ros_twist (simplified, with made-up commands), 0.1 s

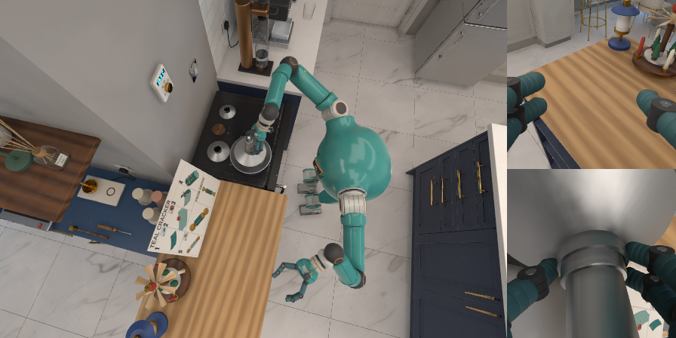R 516 -61 1083, 40 30 -87, -46 88 9, 49, tips 0 -34 145, 12 34 147, -12 31 146. L 400 559 1159, 81 49 -32, 52 -86 -1, 74, tips 0 46 146, 12 -45 146, -12 -45 147. Base. Camera 482 417 2135, 2 -33 -95, -100 2 -3

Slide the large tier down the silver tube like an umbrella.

right_twist: {linear: {x: 0.001, y: 0.000, z: -0.024}, angular: {x: 0.05, y: -0.04, z: 0.00}}
right_gripper: {position: 0.034}
right_thumb: {thumb_x: 0.000, thumb_y: 0.000, thumb_z: 0.000}
right_index: {index_x: 0.000, index_y: 0.000, index_z: 0.000}
right_middle: {middle_x: 0.000, middle_y: 0.000, middle_z: 0.000}
left_twist: {linear: {x: 0.000, y: 0.000, z: 0.000}, angular: {x: 0.00, y: 0.00, z: 0.00}}
left_gripper: {position: 0.074}
left_thumb: {thumb_x: 0.000, thumb_y: 0.000, thumb_z: 0.000}
left_index: {index_x: 0.000, index_y: 0.000, index_z: 0.000}
left_middle: {middle_x: 0.000, middle_y: 0.000, middle_z: 0.000}
cmd_vel: {linear: {x: 0.000, y: 0.000}, angular: {z: 0.00}}
